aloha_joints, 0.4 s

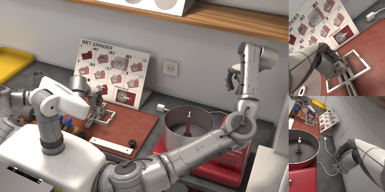R joints 84 58 -49 57 106 -84 -38, 776 -354 319, 0 0 -100, 53 85 0, 20, tips 16 33 134, 26 69 135, 7 69 135, -11 43 72. L joints 48 63 -57 115 39 -71 71, 666 290 60, 0 0 -100, -100 -8 0, 22, tips 15 -29 134, 25 -67 135, 6 -67 136, -11 -44 66. Torso joints 709. Base. Camera -511 -596 1197, 72 37 -59, 46 -89 1
[0.834, 1.108, -1.000, 2.009, 0.673, -1.242, 1.231, 0.21, 0.015, -0.029, 0.134, 0.025, -0.067, 0.135, 0.006, -0.067, 0.136, -0.011, -0.044, 0.066, 1.466, 1.009, -0.860, 1.003, 1.851, -1.472, -0.656, 0.19, 0.016, 0.033, 0.134, 0.026, 0.069, 0.135, 0.007, 0.069, 0.135, -0.011, 0.043, 0.072, 0.709, 0.000, 0.000, 0.000]

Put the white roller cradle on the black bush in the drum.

[0.844, 1.114, -0.993, 2.019, 0.689, -1.255, 1.229, 0.07, 0.017, -0.058, 0.124, 0.023, -0.053, 0.131, 0.006, -0.053, 0.130, -0.011, -0.046, 0.061, 1.465, 1.010, -0.860, 1.005, 1.851, -1.472, -0.656, 0.19, 0.016, 0.033, 0.134, 0.026, 0.069, 0.135, 0.007, 0.069, 0.135, -0.011, 0.043, 0.072, 0.709, 0.000, 0.000, 0.000]
